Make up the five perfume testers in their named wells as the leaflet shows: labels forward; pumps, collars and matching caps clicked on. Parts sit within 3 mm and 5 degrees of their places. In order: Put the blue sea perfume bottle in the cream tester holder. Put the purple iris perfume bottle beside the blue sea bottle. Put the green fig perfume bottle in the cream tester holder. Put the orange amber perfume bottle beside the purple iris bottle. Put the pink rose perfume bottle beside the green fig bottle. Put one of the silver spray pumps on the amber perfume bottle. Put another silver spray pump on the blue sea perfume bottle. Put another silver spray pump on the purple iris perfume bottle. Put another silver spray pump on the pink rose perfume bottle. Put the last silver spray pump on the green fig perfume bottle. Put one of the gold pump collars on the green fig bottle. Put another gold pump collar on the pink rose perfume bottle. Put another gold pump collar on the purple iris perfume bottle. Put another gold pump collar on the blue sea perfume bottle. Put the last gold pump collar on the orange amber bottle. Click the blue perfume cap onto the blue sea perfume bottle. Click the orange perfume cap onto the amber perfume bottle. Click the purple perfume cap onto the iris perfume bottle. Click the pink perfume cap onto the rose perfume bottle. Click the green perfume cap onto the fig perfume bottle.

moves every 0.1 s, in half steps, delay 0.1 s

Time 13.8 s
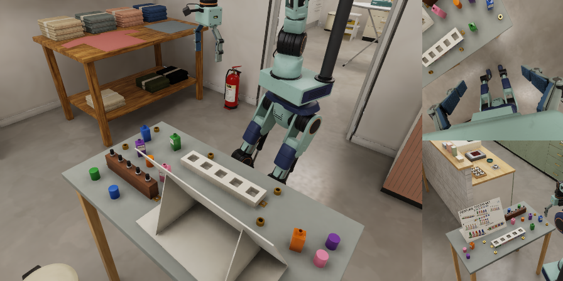C536 R493589516500600500447500585138e574496544

hold
B504500503
B514501511
B528501522
B542502532
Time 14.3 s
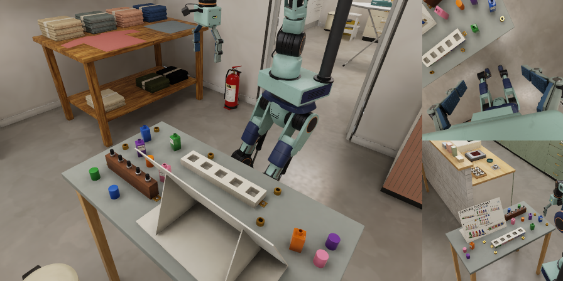C536 R491588512499600500445500584138e572496542

B552503540
B558504545
B560505547
B560505547
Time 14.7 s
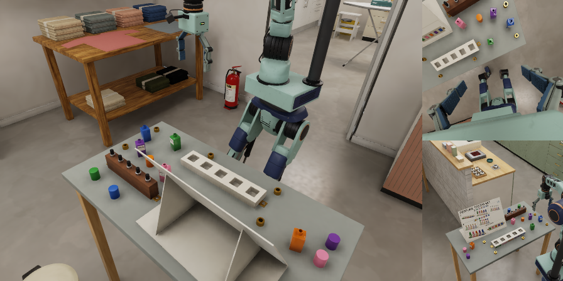C536 R479589486500600500435500576138e558496528

B555504543
B546503536
B536502529
B523501519
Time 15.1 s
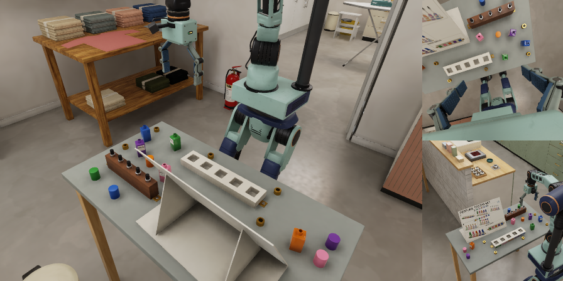C536 R471589458500600501426499568138e543496508

B509500508
hold
hold
hold
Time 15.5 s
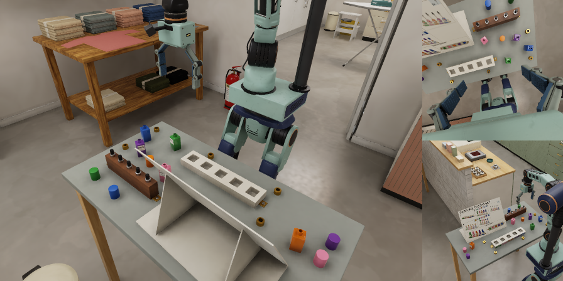C536 R471588453500600500425500566138e540496503

hold
hold
hold
R488512510500502500460
R475528521500504500460
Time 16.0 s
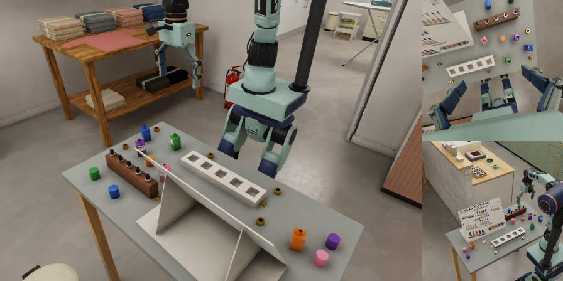C536 R470589453500600500425500566138e540496503

R462544535500506500460
R452552543500508500460
R445560550500510500460
R440566553500510500460
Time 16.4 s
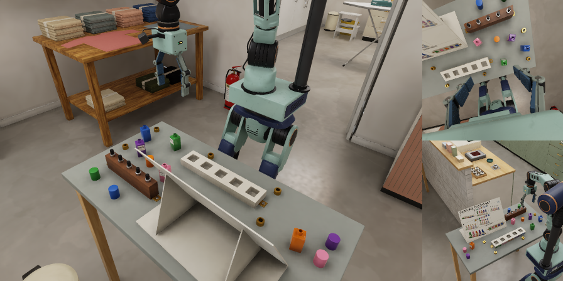C536 R464596459500600500427500568108e536498498

R437568554500510502472
R437566554500510502500
R439566555500510502500
R438566552500510502500
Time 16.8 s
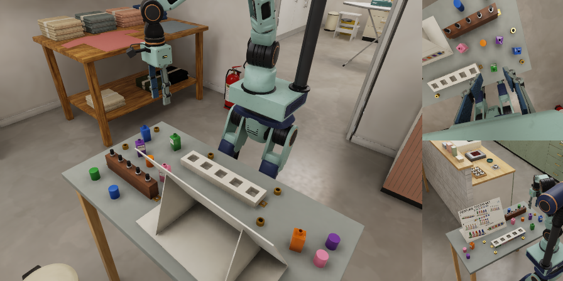C536 R450612472501600500433500574058e526502489

R440566553500510502500
R440566553500508502500
R442568551500508502500
R447572546500510502500
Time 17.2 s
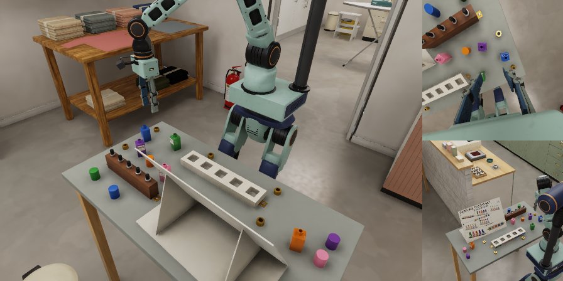C536 R438625483501600500438501579058e511510484

R460566534502508502500e446540486
R477554520502506502500e464532488
R492540507e479520493
R498528502e489512496
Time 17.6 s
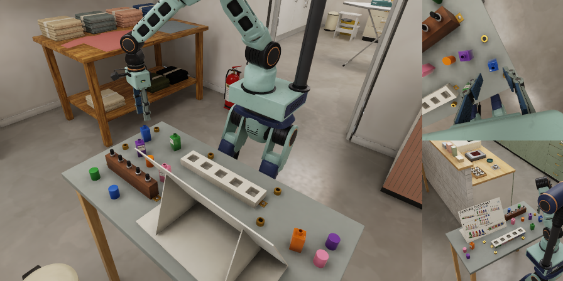C536 R428641492501600500443500582058e498519482

R500516500
R500508498
hold
hold
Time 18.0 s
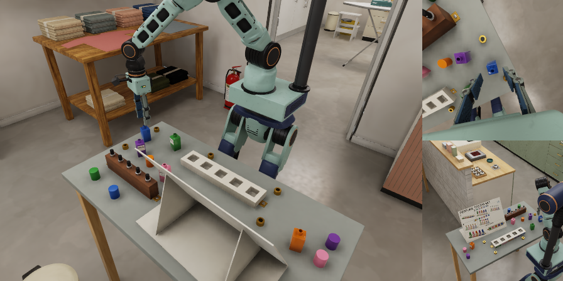C536 R428645492500600500444500583058e496521481

hold
R500512500500502500500
R500528500500504500500
R500542500
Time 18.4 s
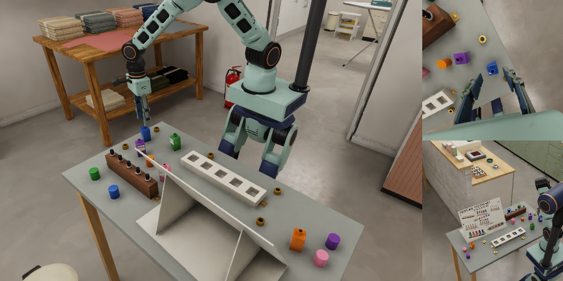C536 R428647492500600500444500583058e496521481

R500548500500502500500
R500544500
R498536500
R500526500
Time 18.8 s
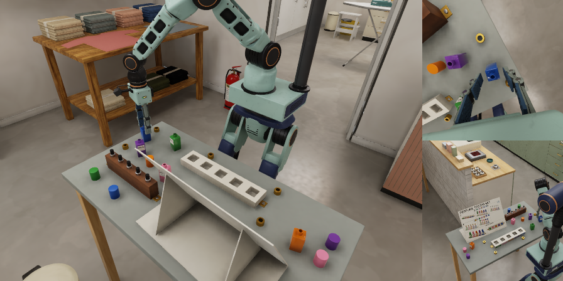C536 R428657492500600500446500584058e491526480

R500516500
hold
hold
R500500500
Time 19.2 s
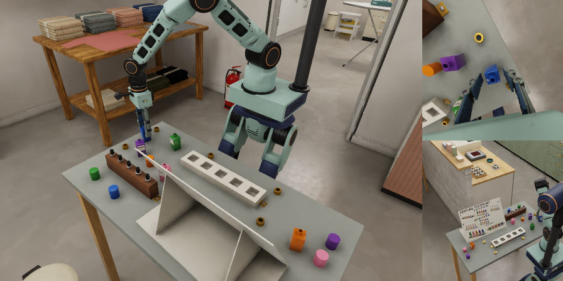C536 R428660492500600500446500584058e489528480

hold
R500500500500500500464
hold
hold
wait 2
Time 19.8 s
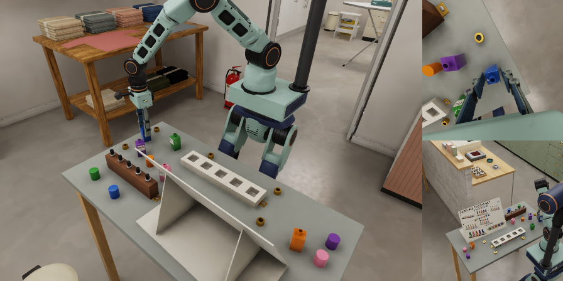C536 R428660492500600500446500584039e489528480

hold
hold
hold
R500496500
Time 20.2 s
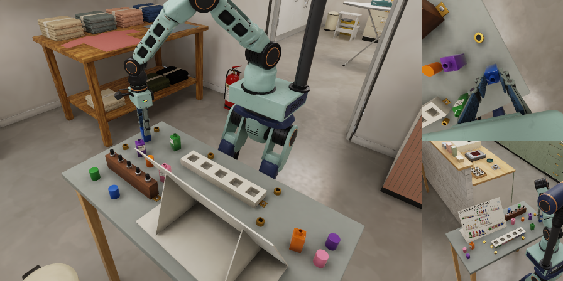C536 R428660492500600500446500584032e489528480

R500480500
R502462498
R514448484500498500500
R526446465500494500500
